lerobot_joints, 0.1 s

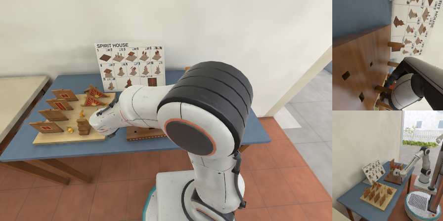R joints -55 12 123 -92 92 38, 451 160 52, 5 -84 -55, 100 7 -2, 3, tips 23 48 177, 22 82 179, 9 64 88, -15 61 79, -31 60 72. Torso joints 354. Base. Head -4 51. Camera 17 152 615, 63 -4 -78, -7 -100 0
{"j1.pos": -55.0, "j2.pos": 12.2, "j3.pos": 123.0, "j4.pos": -92.1, "j5.pos": 92.4, "j6.pos": 37.6, "grip.pos": 3, "thumb_x.pos": 23.0, "thumb_y.pos": 48.0, "thumb_z.pos": 176.6, "index_x.pos": 22.4, "index_y.pos": 81.8, "index_z.pos": 178.7, "middle_x.pos": 9.4, "middle_y.pos": 63.7, "middle_z.pos": 88.4, "ring_x.pos": -14.8, "ring_y.pos": 61.1, "ring_z.pos": 79.2, "little_x.pos": -31.5, "little_y.pos": 59.8, "little_z.pos": 72.0, "t1.pos": 353.8, "forward.pos": 0.0, "left.pos": 0.0, "turn_left.pos": 0.0, "pan.pos": -4.0, "tilt.pos": 50.9}

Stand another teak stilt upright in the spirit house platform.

{"j1.pos": -55.0, "j2.pos": 12.2, "j3.pos": 123.0, "j4.pos": -92.1, "j5.pos": 92.4, "j6.pos": 37.6, "grip.pos": 0, "thumb_x.pos": 23.0, "thumb_y.pos": 52.0, "thumb_z.pos": 175.6, "index_x.pos": 23.4, "index_y.pos": 77.8, "index_z.pos": 177.7, "middle_x.pos": 9.3, "middle_y.pos": 63.0, "middle_z.pos": 88.7, "ring_x.pos": -14.8, "ring_y.pos": 61.2, "ring_z.pos": 78.7, "little_x.pos": -30.9, "little_y.pos": 59.7, "little_z.pos": 71.9, "t1.pos": 353.8, "forward.pos": -0.1, "left.pos": -0.1, "turn_left.pos": 0.0, "pan.pos": -4.0, "tilt.pos": 50.9}
